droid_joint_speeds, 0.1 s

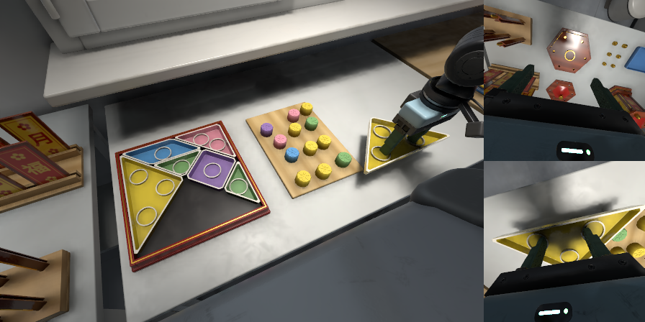R joints 103 96 -76 121 88 -84 24, 366 -488 68, 0 -1 -100, -1 100 -1, 72. L joints 35 113 12 89 114 -102 4, 405 560 308, 0 0 -100, 0 100 0, 110. Torso joints 305. Base. Head -23 55. Camera 212 -28 455, 53 -22 -82, -39 -92 0

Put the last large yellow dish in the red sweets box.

[0.01, 0.00, 0.02, 0.03, 0.01, -0.02, 0.04, 0.42, 0.00, 0.00, 0.00, 0.00, 0.00, 0.00, 0.00, 0.00, 0.000, 0.000, 0.000, 0.00, 0.00, 0.00]
